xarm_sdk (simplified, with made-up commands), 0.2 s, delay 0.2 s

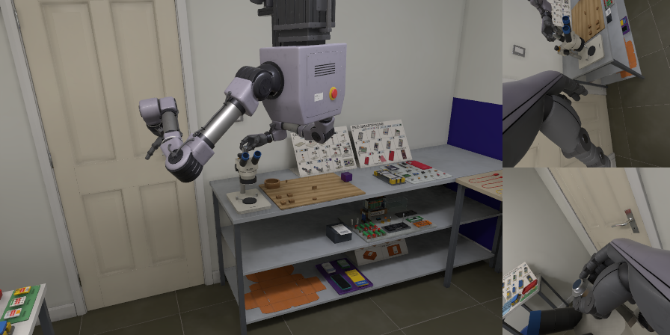R 535 -202 1099, -18 91 -37, 97 23 8, 28, tips 15 23 125, 22 66 125, 5 66 125, -12 43 56, -28 41 51. L 450 359 1212, 34 25 -90, -12 97 23, 96, tips 15 12 123, 26 -106 124, 5 -106 125, -16 -106 122, -40 -102 103. Base. Camera -817 1097 1639, 67 -66 -33, -71 -70 -5
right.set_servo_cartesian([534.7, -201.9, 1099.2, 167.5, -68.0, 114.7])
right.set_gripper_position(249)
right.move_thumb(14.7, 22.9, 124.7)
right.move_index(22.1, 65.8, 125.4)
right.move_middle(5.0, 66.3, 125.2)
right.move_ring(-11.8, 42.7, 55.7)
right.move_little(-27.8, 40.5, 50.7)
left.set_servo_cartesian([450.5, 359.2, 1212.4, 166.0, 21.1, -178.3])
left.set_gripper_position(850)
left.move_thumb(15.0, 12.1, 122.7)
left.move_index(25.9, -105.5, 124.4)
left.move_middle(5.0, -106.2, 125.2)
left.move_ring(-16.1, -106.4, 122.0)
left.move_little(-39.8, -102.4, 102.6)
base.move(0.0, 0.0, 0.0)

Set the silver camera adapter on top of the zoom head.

right.set_servo_cartesian([536.8, -203.5, 1095.0, 179.1, -71.8, 103.8])
right.set_gripper_position(116)
right.move_thumb(17.3, 42.9, 119.7)
right.move_index(21.1, 54.9, 121.8)
right.move_middle(5.0, 57.6, 122.4)
right.move_ring(-11.6, 41.9, 56.5)
right.move_little(-27.6, 40.6, 50.7)
left.set_servo_cartesian([450.6, 359.1, 1212.4, 166.0, 21.2, -178.3])
left.set_gripper_position(847)
left.move_thumb(14.9, 12.2, 122.7)
left.move_index(25.5, -106.2, 124.2)
left.move_middle(5.0, -106.3, 125.1)
left.move_ring(-16.6, -106.4, 122.1)
left.move_little(-39.7, -102.5, 102.5)
base.move(-0.1, 0.1, 0.0)
